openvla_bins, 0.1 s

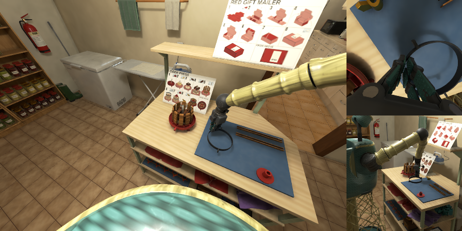R 277 88 812, 0 71 70, 30 67 -68, 7. Base. Camera 712, 0 -72 -69

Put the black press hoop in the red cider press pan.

117 116 123 129 118 118 1 128 128 128
